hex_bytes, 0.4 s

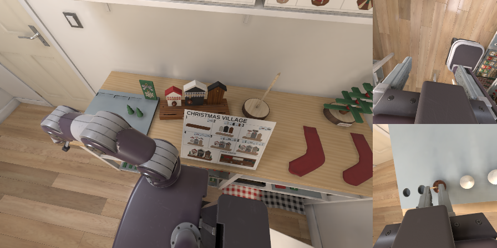R -566 758 411, -11 83 54, 96 24 -17, 17. L -431 625 -452, 0 100 0, 17 0 98, 94. Base. Head -80 59. Camera 833, 0 86 52, 100 0 0

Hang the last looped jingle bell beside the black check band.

A188FE63A7E7711793D9E800800800800800800000800800800800800
